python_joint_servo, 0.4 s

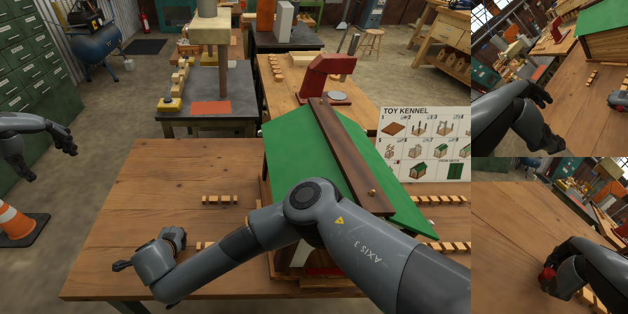R joints 74 -1 -111 81 34 -72 123, 440 192 29, 0 0 -100, 100 1 0, 20, tips 16 30 123, 25 67 124, 6 67 125, -14 61 121. L joints 39 130 -41 127 128 -38 -11, 472 385 381, 0 0 -100, -91 41 0, 68, tips 16 -5 124, 27 -88 125, 6 -89 125, -16 -89 121. Torso joints 767. Base. Head 0 43. Camera 133 0 708, 73 0 -68, 0 -100 0
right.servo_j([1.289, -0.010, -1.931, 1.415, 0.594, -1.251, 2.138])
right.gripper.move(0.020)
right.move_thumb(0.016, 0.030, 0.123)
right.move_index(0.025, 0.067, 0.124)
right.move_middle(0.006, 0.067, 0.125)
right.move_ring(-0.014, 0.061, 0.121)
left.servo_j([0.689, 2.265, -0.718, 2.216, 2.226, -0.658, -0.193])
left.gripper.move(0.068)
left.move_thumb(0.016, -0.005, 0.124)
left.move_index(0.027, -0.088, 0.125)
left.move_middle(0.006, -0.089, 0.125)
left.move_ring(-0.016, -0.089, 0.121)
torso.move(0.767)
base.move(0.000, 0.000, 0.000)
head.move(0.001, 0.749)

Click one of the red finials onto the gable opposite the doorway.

right.servo_j([1.323, 0.034, -1.883, 1.495, 0.611, -1.297, 2.121])
right.gripper.move(0.006)
right.move_thumb(0.021, 0.061, 0.111)
right.move_index(0.024, 0.050, 0.118)
right.move_middle(0.006, 0.054, 0.120)
left.servo_j([0.689, 2.266, -0.718, 2.217, 2.226, -0.658, -0.192])
left.move_index(0.028, -0.088, 0.125)
left.move_ring(-0.017, -0.089, 0.121)
